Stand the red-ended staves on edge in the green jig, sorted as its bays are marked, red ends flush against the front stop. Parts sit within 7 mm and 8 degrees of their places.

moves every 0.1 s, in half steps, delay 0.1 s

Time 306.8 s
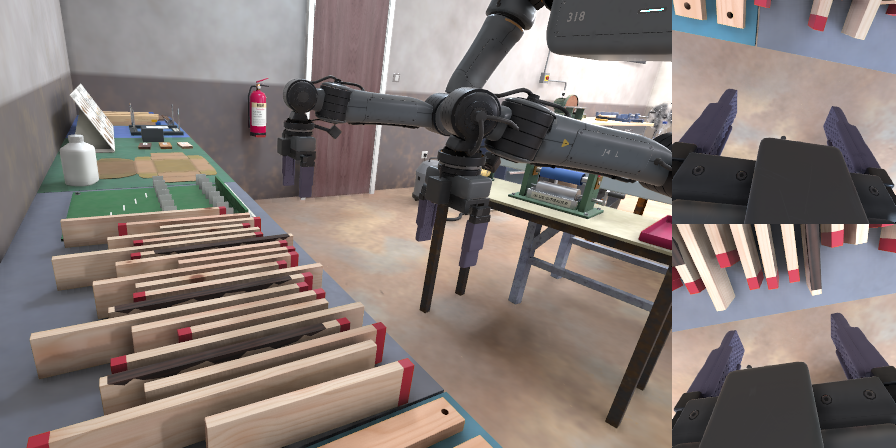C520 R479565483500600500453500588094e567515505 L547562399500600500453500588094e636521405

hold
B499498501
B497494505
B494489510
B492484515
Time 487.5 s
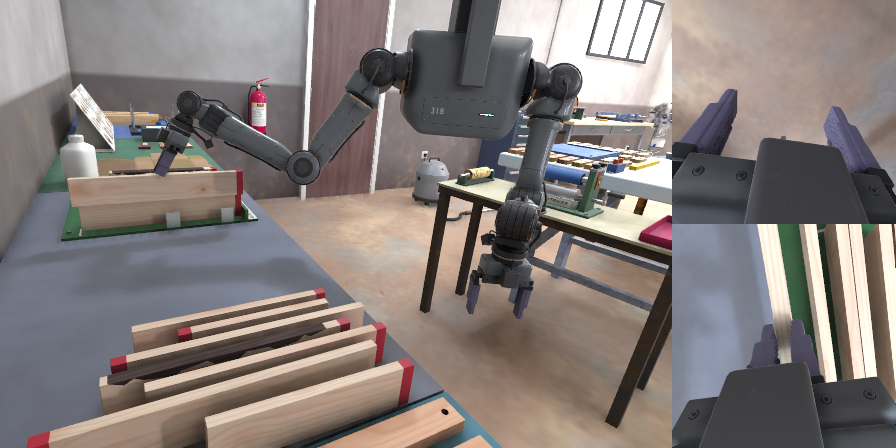C520 R374574534459588478453500588017e480562534 L595615441500600500400500507094e637575520

R484502532
R493500514
hold
hold
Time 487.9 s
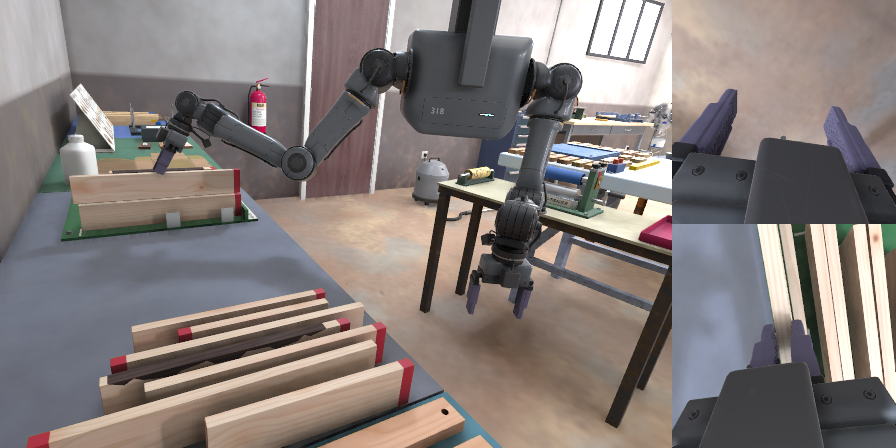C520 R371575541458588478453500588017e476560536 L595615441500600500400500507094e637575520

hold
R502516501
R502532501499500502500
R503536503
R502536505
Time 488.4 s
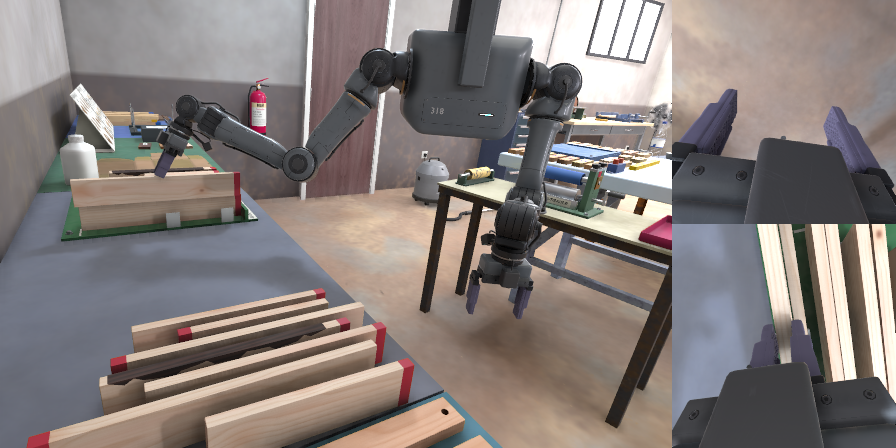C520 R371579541458588478453500588017e478561535 L595615441500600500400500507094e637575520

R502550505499500502500
R505562504
R508554503
R505534504
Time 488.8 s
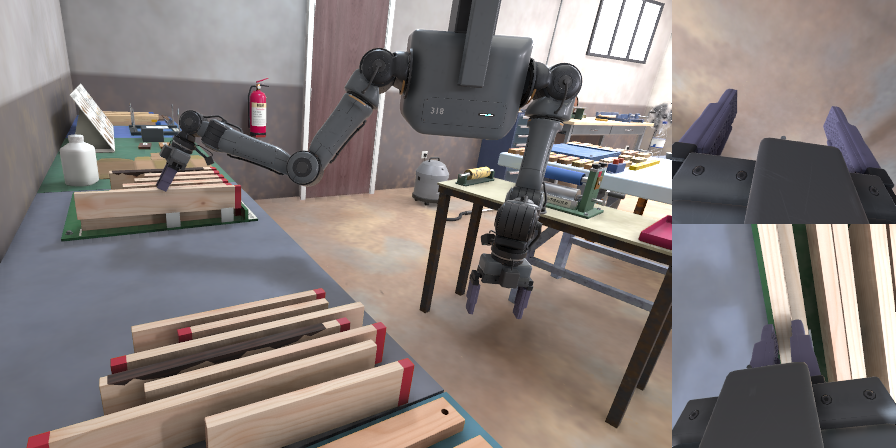C520 R372590542457587477453500588017e481564535 L595615441500600500400500507094e637575520

R503520503
R504512501
R502506501
hold
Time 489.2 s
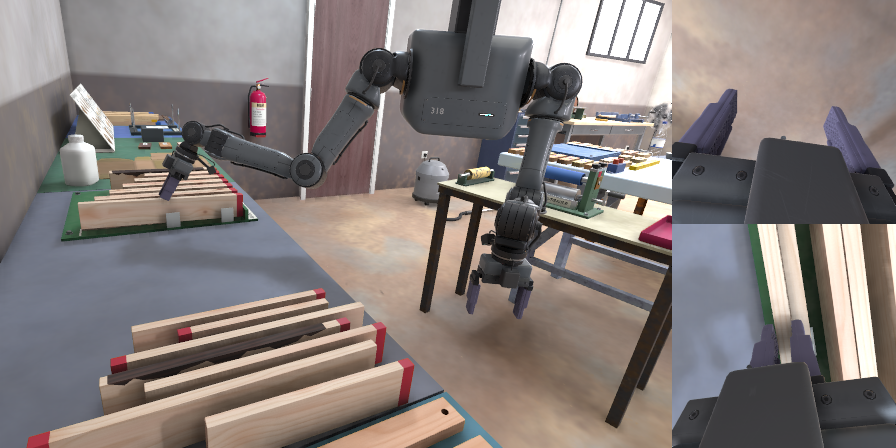C520 R373596542457587477453499588017e483565534 L595615441500600500400500507094e637575520

hold
R502498501500500500500
R502498501
R502500501500500500510
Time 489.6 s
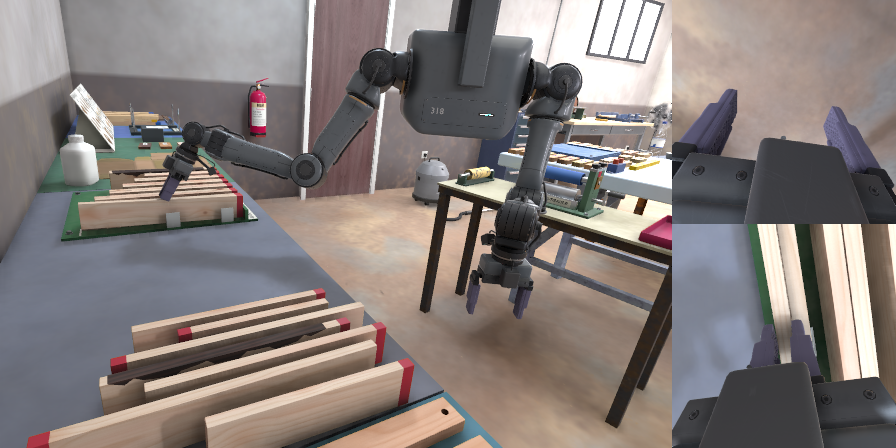C520 R373596542456587477453500588017e484565534 L595615441500600500400500507094e637575520

R500500500500500500503
hold
hold
hold
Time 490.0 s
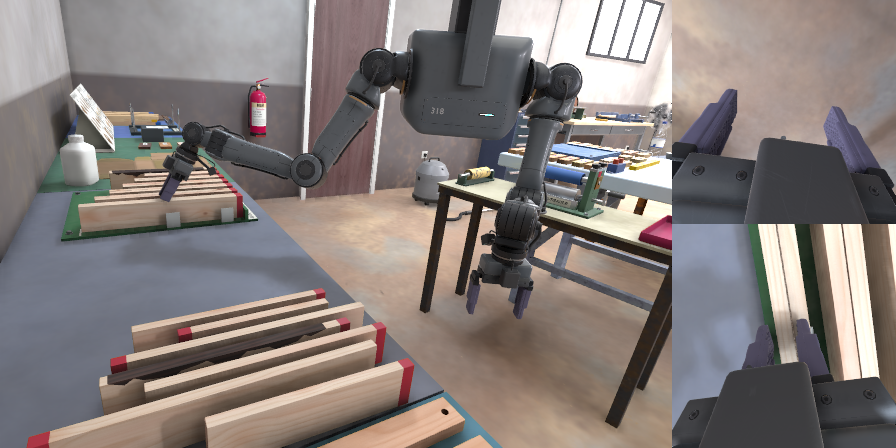C520 R373596542456587477453500588027e484565534 L595615441500600500400500507094e637575520

hold
hold
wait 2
R509488503500500500505
R521478506
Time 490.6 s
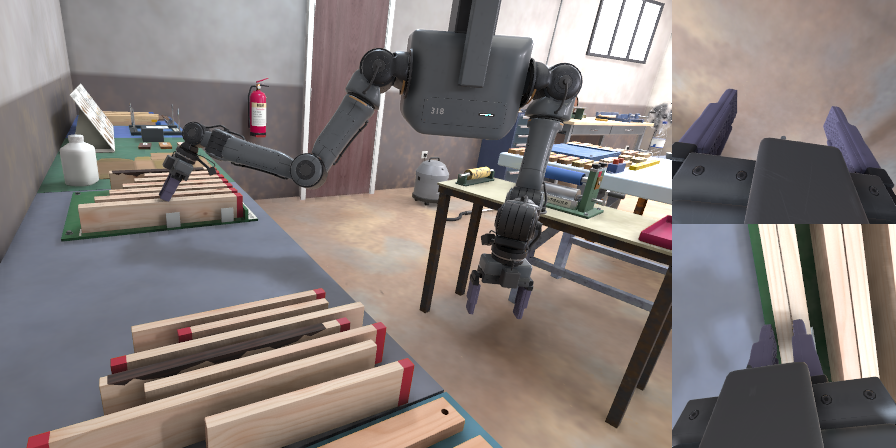C520 R373596542456587477453500588020e484565534 L595615441500600500400500507094e637575520

R532474493
R542476473
R555486450
R565498432
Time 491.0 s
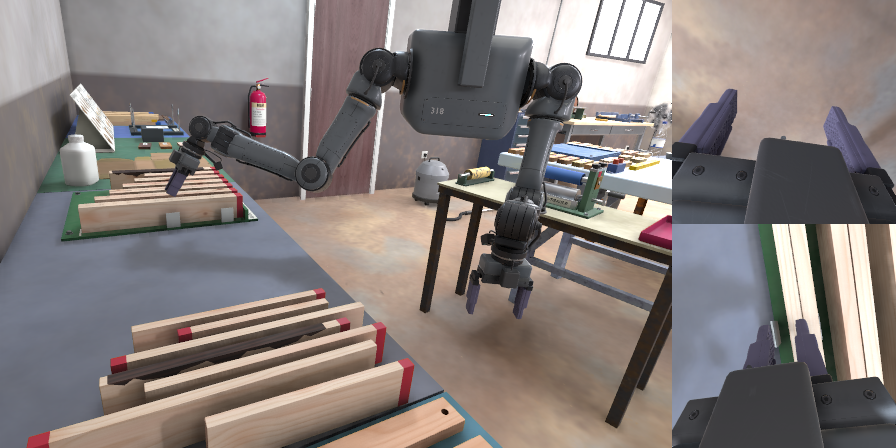C520 R380590540456587477453499588025e489567532 L595615441500600500400500507094e637575520

R571502422
R573502418
R571500417
R570500415
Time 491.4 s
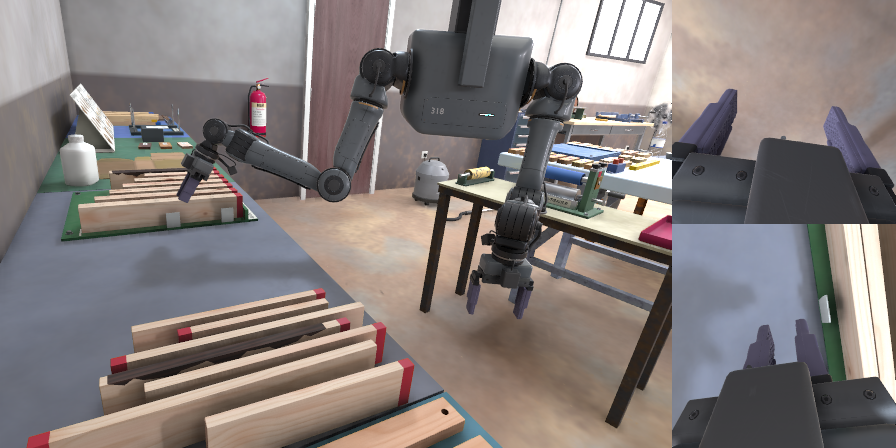C520 R395590524456587477453499588025e504573531 L595615441500600500400500507094e637575520

R568500414
R566500413
R564500413
R562500412498500499500
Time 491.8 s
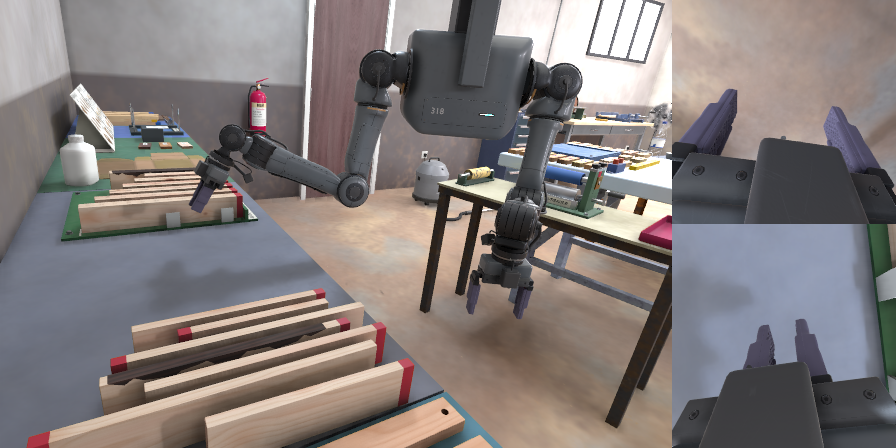C520 R410590505456587478453499588025e515577539 L595615441500600500400500507094e637575520

R558500411
R556500410
R555498409
R553498407
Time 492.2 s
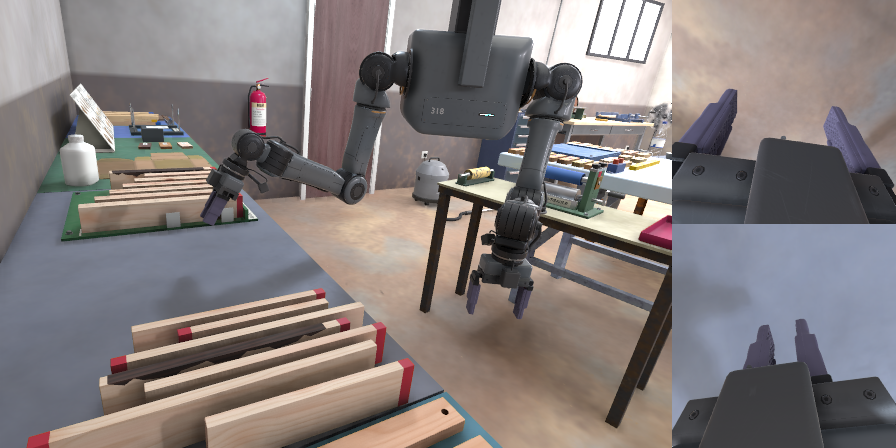C520 R424590485456587477453500588025e512577551 L595615441500600500400500507094e637575520

R552500404
R550500405
R548498405
R546498404
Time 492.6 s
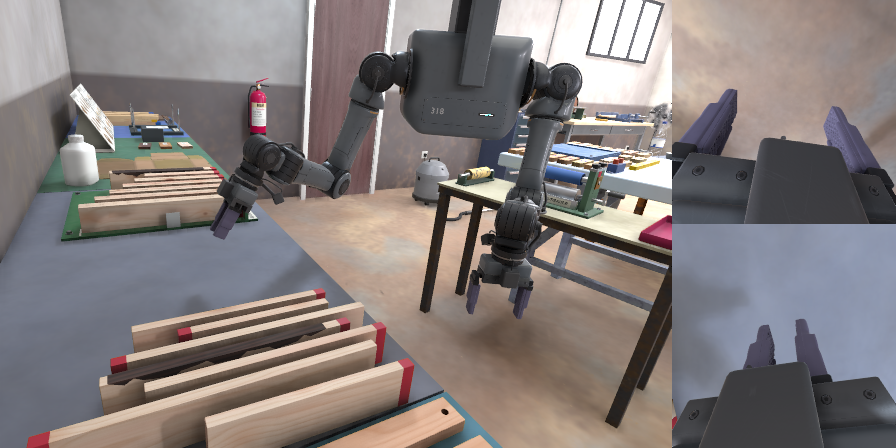C520 R436590465456587477453500588025e499574552 L595615441500600500400500507094e637575520

R545498401
R545498401501500498500
R543498401
R543500401
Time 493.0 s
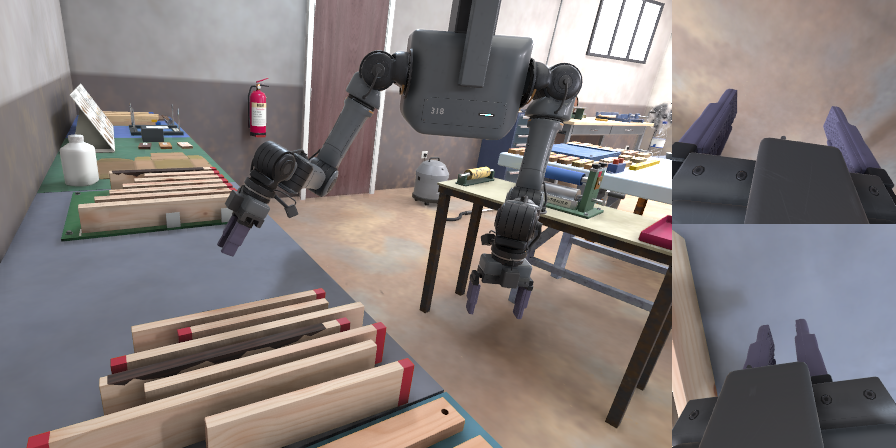C520 R446590443456587478454499589025e490569539 L595615441500600500400500507094e637575520

R541504400499498497500
R540510402
R536518407501500498500
R528522417501500498500
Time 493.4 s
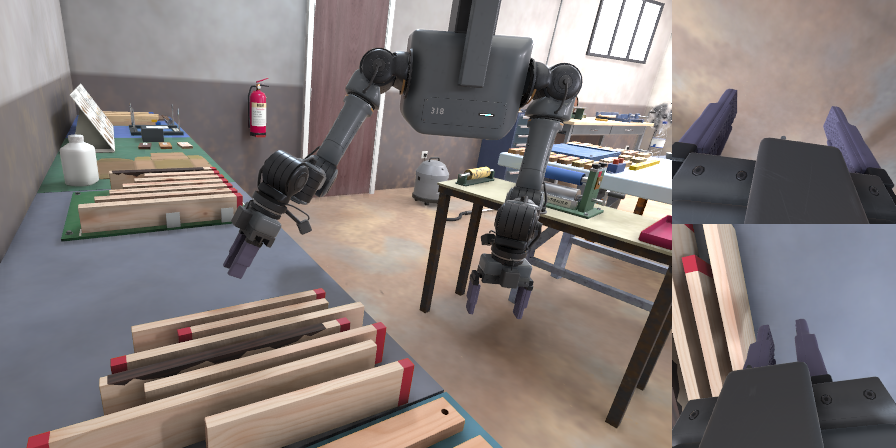C520 R455591421457588478453500588025e490564520 L595615441500600500400500507094e637575520

R515518435
R504514459
R499508480
hold
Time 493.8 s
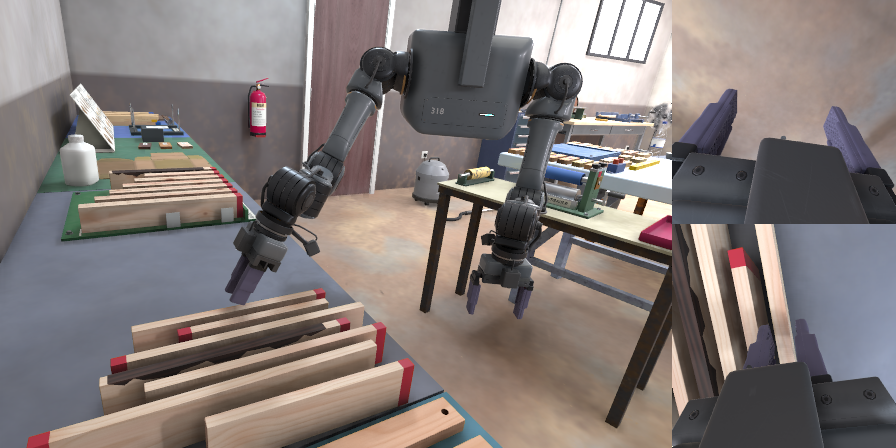C520 R459595407458588478454499589025e494559507 L595615441500600500400500507094e637575520

hold
hold
R499508502
R500516500
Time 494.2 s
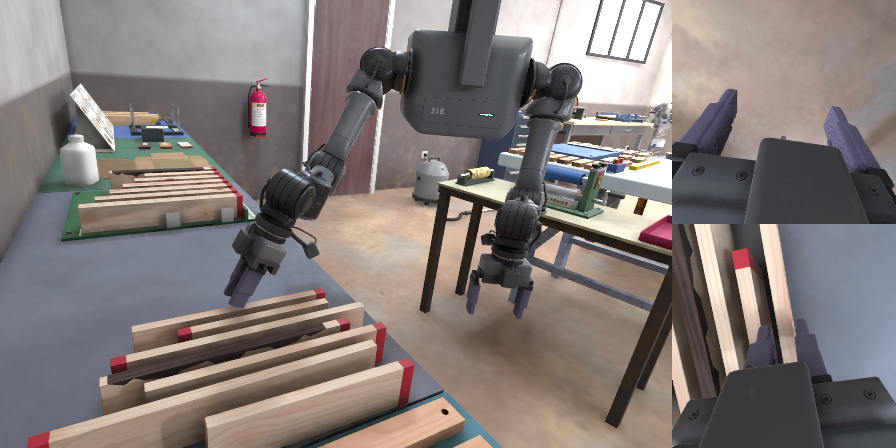C520 R459596406458588478453500588025e495559506 L595615441500600500400500507094e637575520

R500518500
R500514500
R499508502
hold
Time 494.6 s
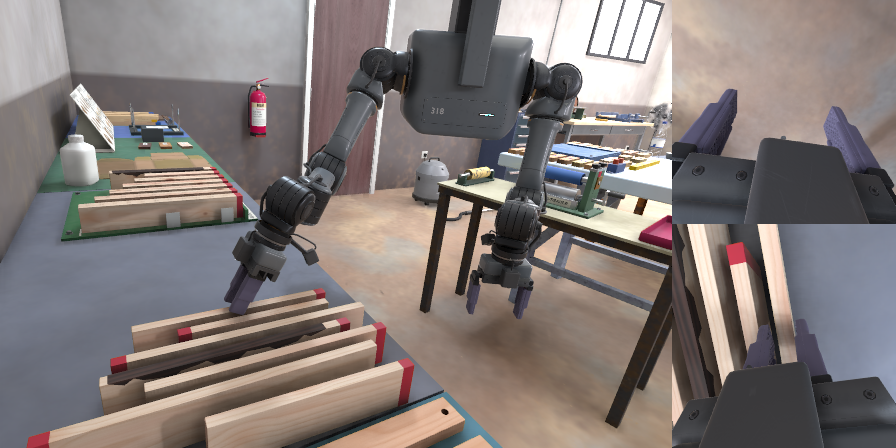C520 R459599406458588478453500588025e496559506 L595615441500600500400500507094e637575520

R498500499
hold
R500500500500500500475
hold
hold
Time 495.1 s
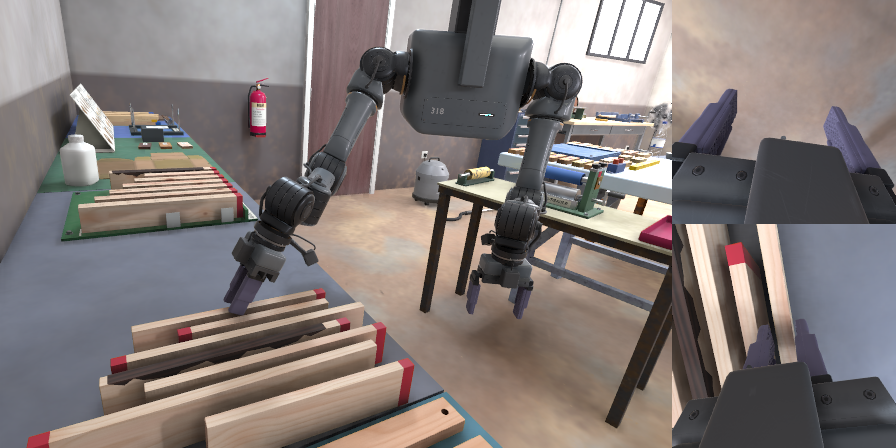C520 R459599406458588478453500588025e496559507 L595615441500600500400500507094e637575520

hold
hold
hold
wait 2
R498486499
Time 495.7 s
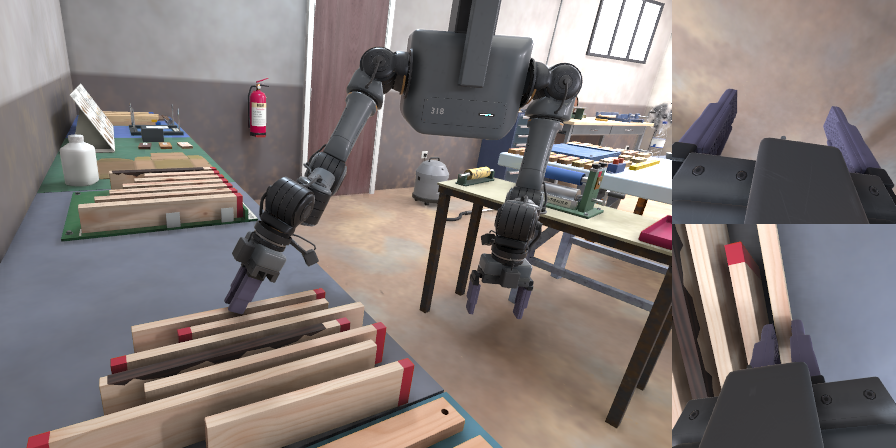C520 R459599406458588478453500588017e496559507 L595615441500600500400500507094e637575520

R494468500
R485442512
R477426528
R470422547
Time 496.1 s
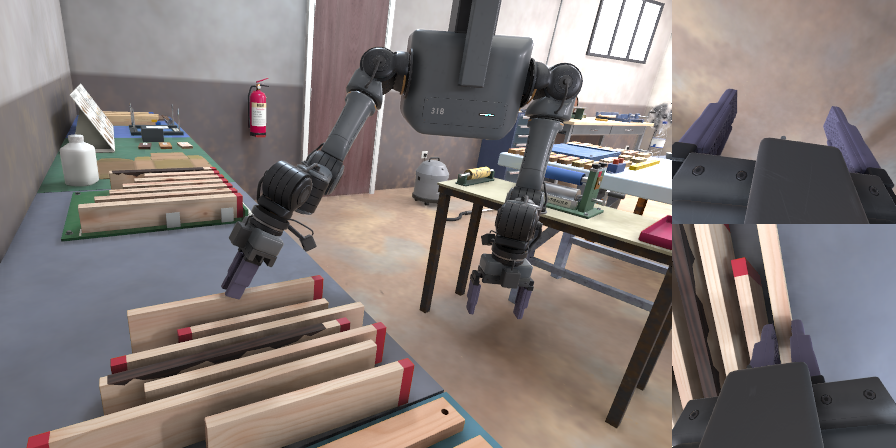C520 R457590408458588478453500588017e494559507 L595615441500600500400500507094e637575520

R463426559
R456438569
R450456580
R448476585
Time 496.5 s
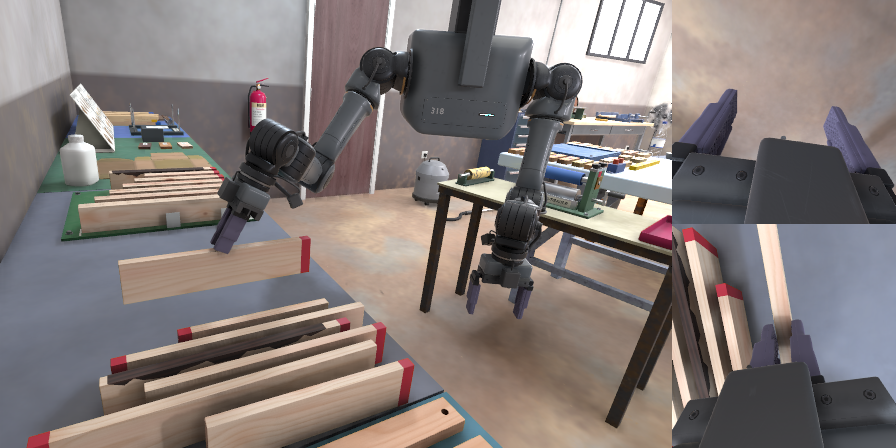C520 R448575422458588478453500588017e488560515 L595615441500600500400500507094e637575520

R445490586
R443498586
R443500586
R444500584
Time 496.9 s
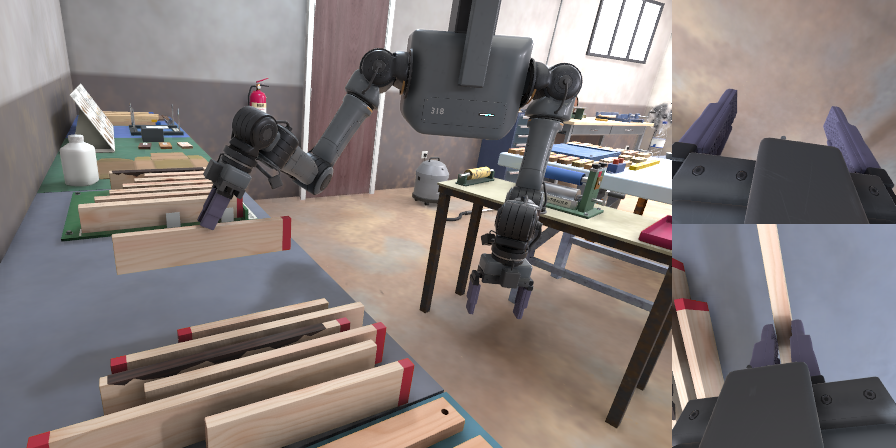C520 R436573441458588478453500588017e486564527 L595615441500600500400500507094e637575520

R444500584
R442500583
R441500585
R442500583
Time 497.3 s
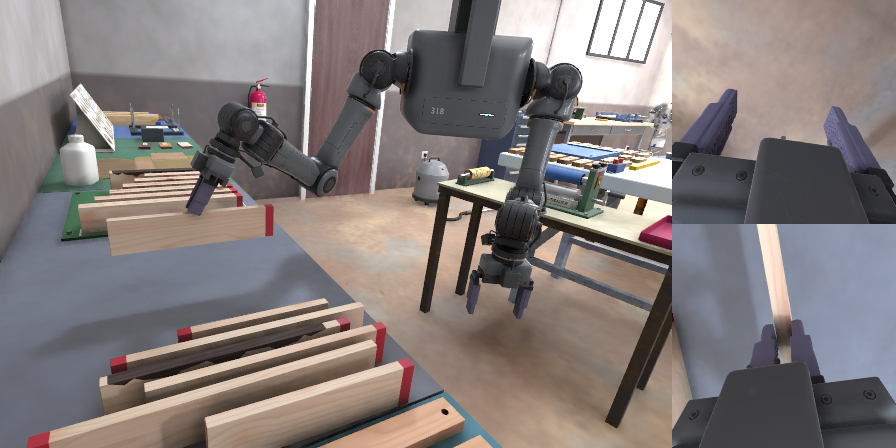C520 R423573459458588478453500588017e490569536 L595615441500600500400500507094e637575520

R440498582
R442498583
R446500584
R449500586
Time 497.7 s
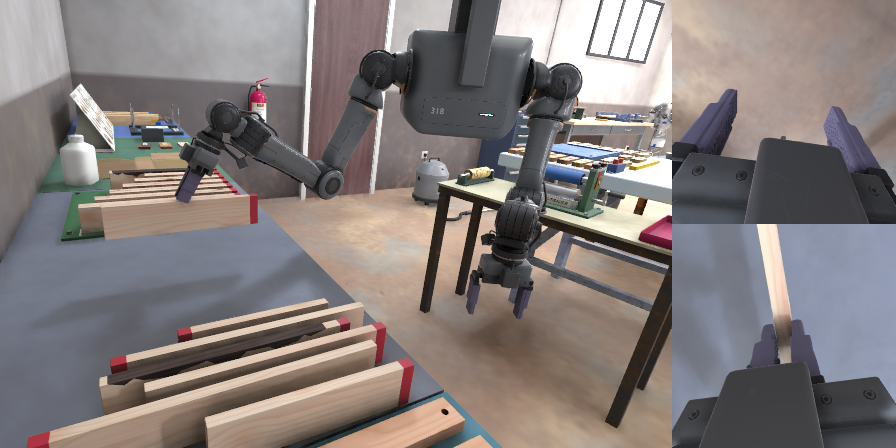C520 R410573478458588478453500588017e494571538 L595615441500600500400500507094e637575520

R451500587
R451498587
R451498588
R451498588
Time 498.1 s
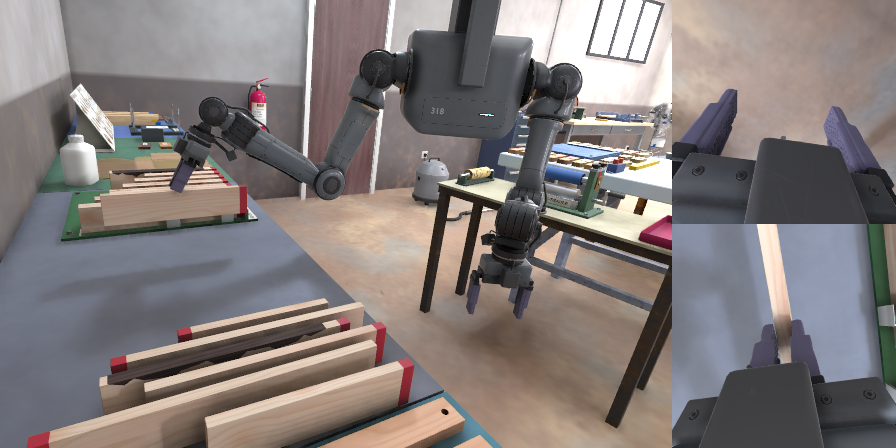C520 R399573498458588478453500588017e496571536 L595615441500600500400500507094e637575520

R451498588
R451498588
R452498589
R456498590
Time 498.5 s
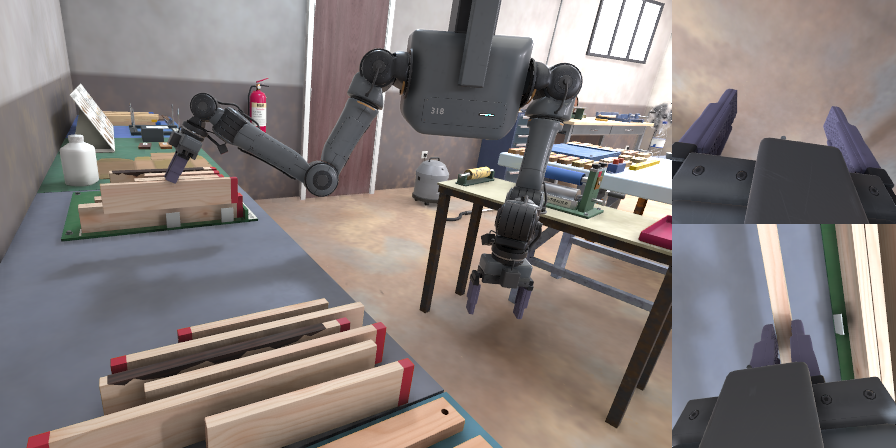C520 R389573517458588478453500588017e492569533 L595615441500600500400500507094e637575520

R458498591
R461498594
R465498596
R467498596
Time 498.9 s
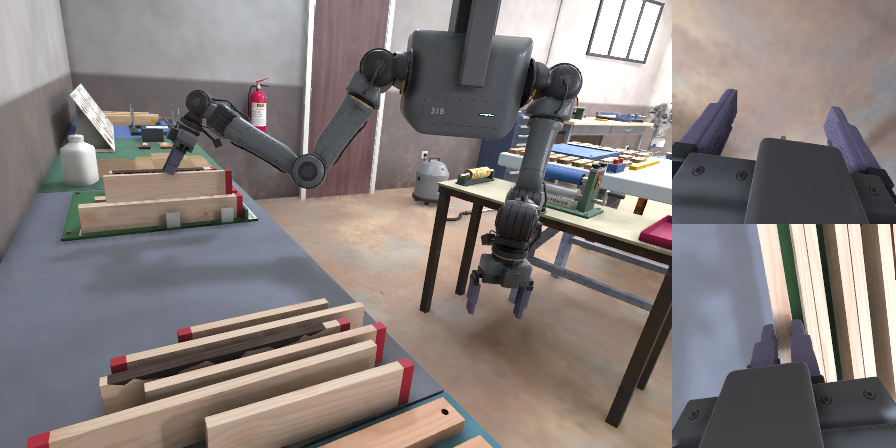C520 R380573538458588478453500588017e484565534 L595615441500600500400500507094e637575520

R467500596
R467498596
R467498596
R465500596
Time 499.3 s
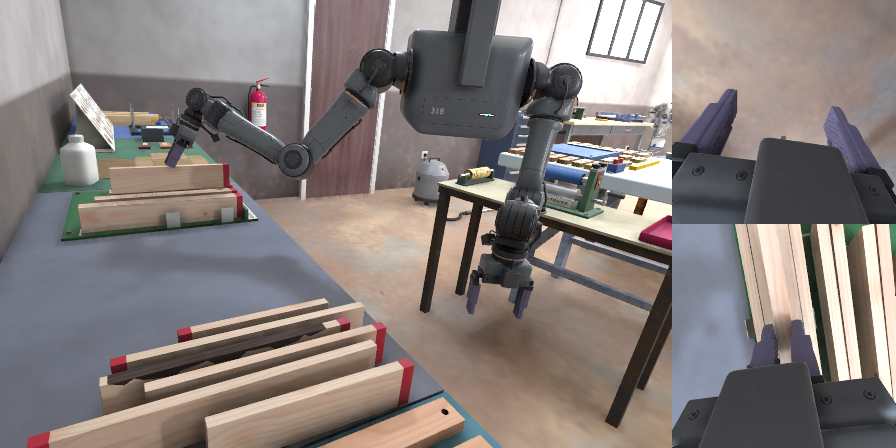C520 R372573559458588478453500588017e474559539 L595615441500600500400500507094e637575520

R466504594
R468506588
R474508578
R485506558
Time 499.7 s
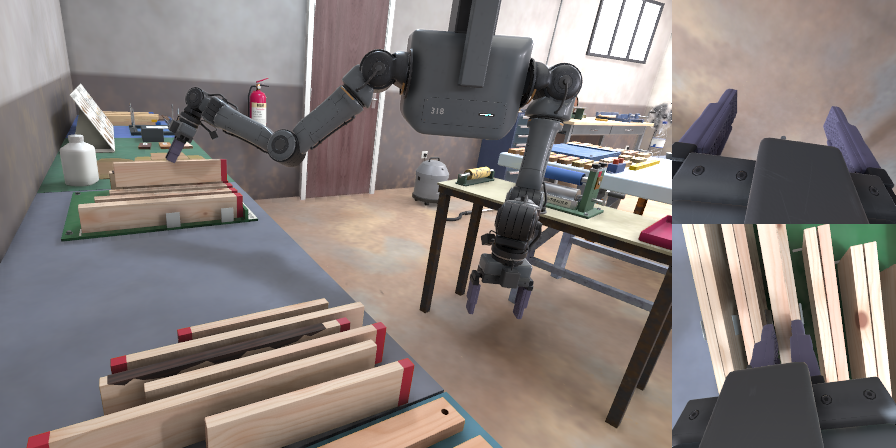C520 R365574579458588477453500588017e465552549 L595615441500600500400500507094e637575520

R495504537
R498502516
hold
hold
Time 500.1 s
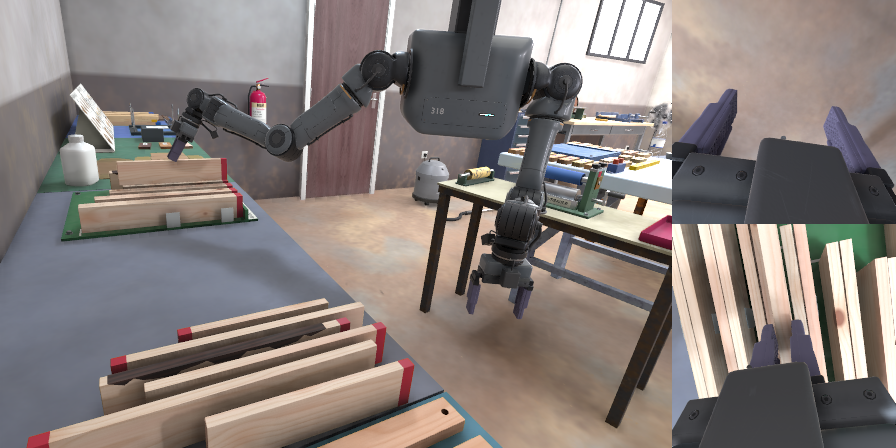C520 R364575586458588478453500588017e463549554 L595615441500600500400500507094e637575520

R502514501
R504530501499500502500
R505536504497500503500
R502536505
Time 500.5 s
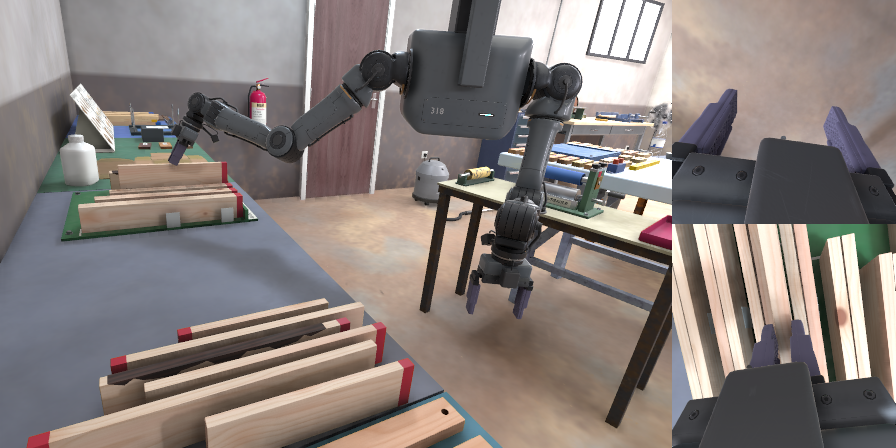C520 R364580586457588478453500588017e464550554 L595615441500600500400500507094e637575520

R504550506499500502500
R506562507
R509556503499500502500
R507536505
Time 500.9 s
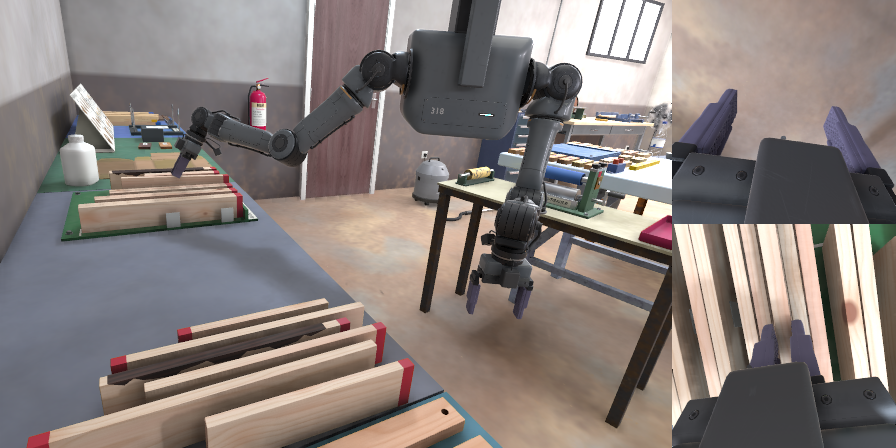C520 R365591587456587477453500588017e466553553 L595615441500600500400500507094e637575520

R505520504
R503512503
hold
R504502501
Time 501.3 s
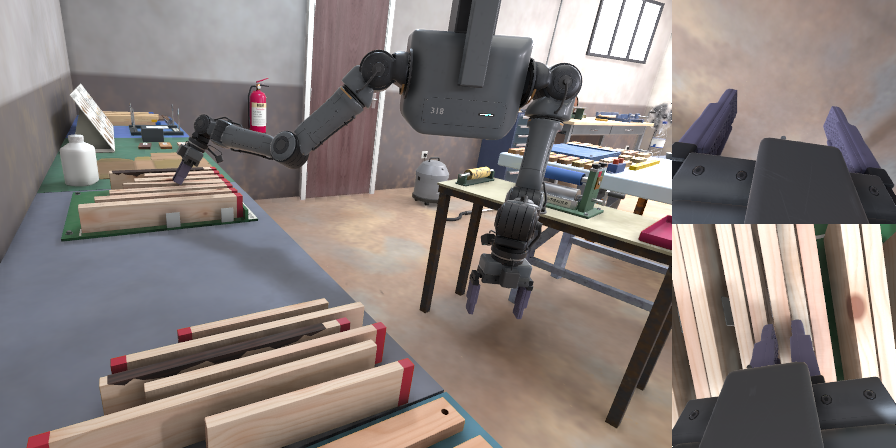C520 R366596588455586476453500588017e467554553 L595615441500600500400500507094e637575520

hold
hold
R504500501500500500510
R504500501500500500503
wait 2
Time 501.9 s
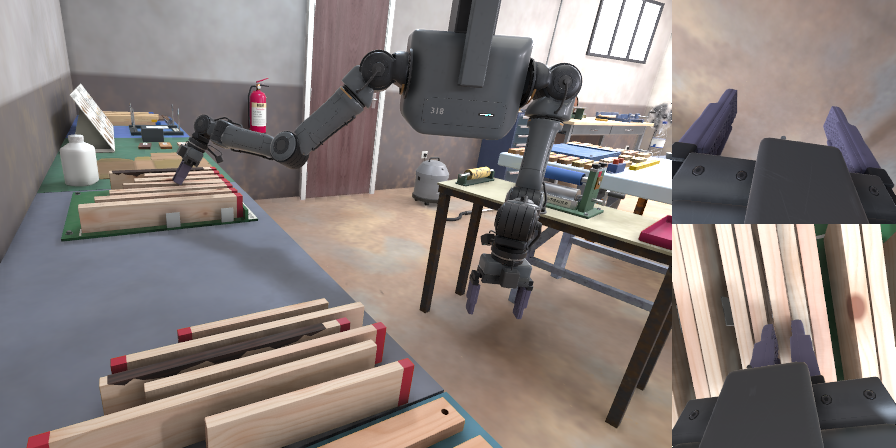C520 R366596588455586476453500588017e467554553 L595615441500600500400500507094e637575520

hold
hold
hold
hold
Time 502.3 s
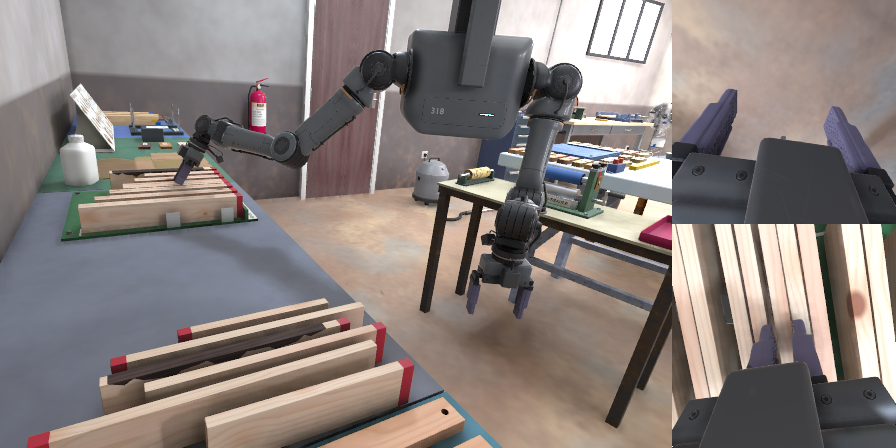C520 R366596588455586476453500588020e467554553 L595615441500600500400500507094e637575520

R500500500
R502494501500500500506
R506484500
R514476492
R523474477
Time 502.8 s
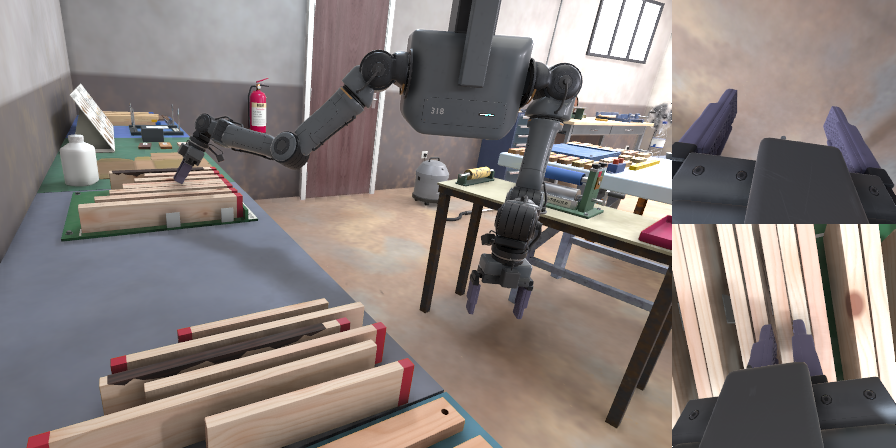C520 R367594588455586476453500588020e468554553 L595615441500600500400500507094e637575520

R536480454
R549492431
R557500414
R560502407
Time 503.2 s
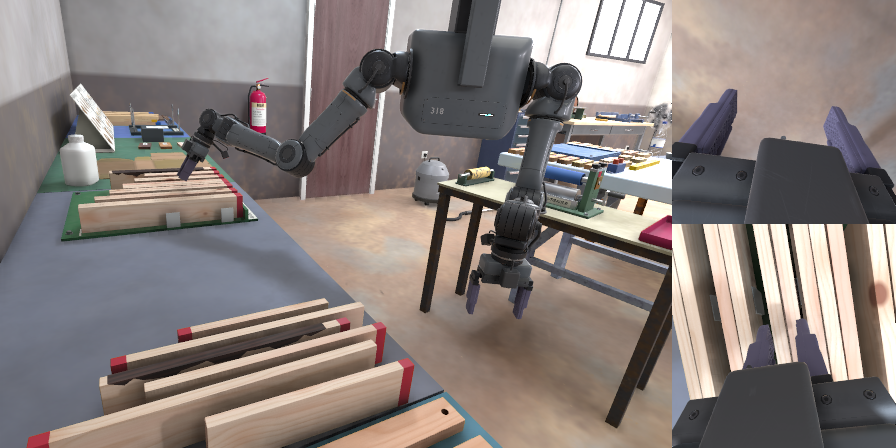C520 R375590579455586477453500588026e474560543 L595615441500600500400500507094e637575520

R560502407
R560500407
R560500407
R560502407
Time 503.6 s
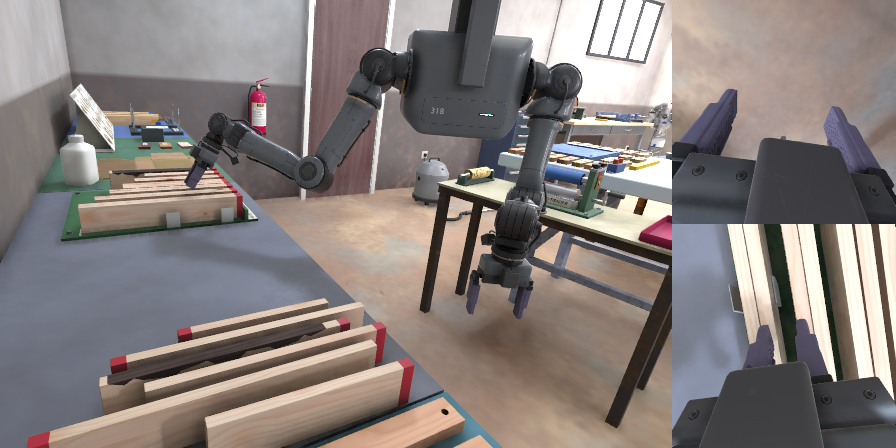C520 R388590558455586477453499588026e490567530 L595615441500600500400500507094e637575520

R560502407
R557502408
R557502408
R557500408
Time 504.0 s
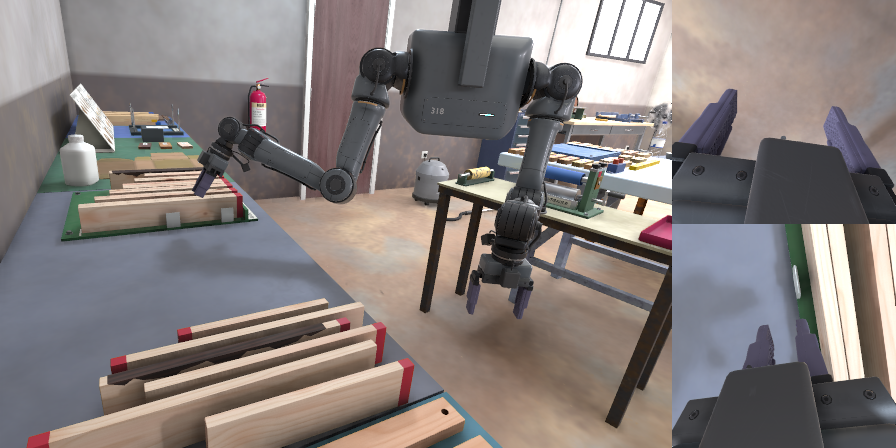C520 R401590537455586477453500588026e507573526 L595615441500600500400500507094e637575520

R555500407
R554500405
R554500405
R554500405
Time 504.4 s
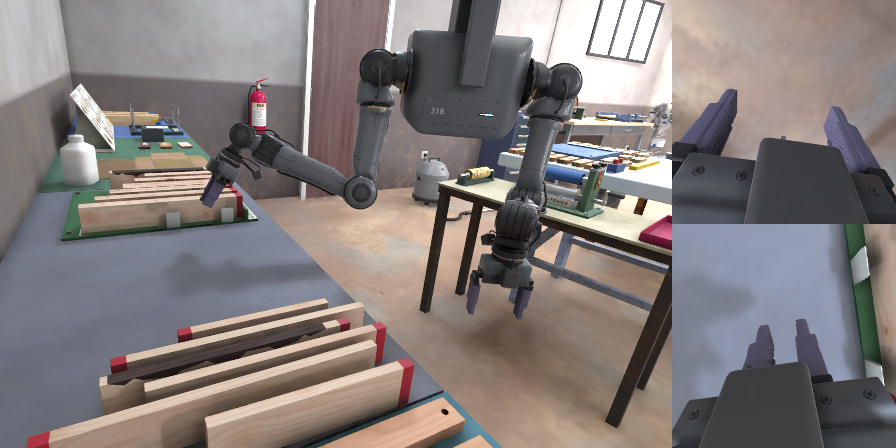C520 R414590517455586477454500589026e522577534 L595615441500600500400500507094e637575520

R552500404
R552500404
R550498403
R550498403
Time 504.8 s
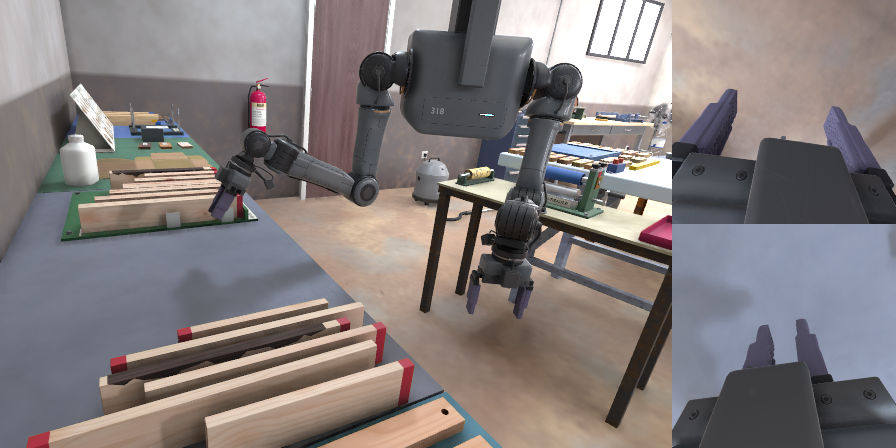C520 R426590496455586477454500589026e521579551 L595615441500600500400500507094e637575520

R548498403
R549500401
R549498401
R547498402
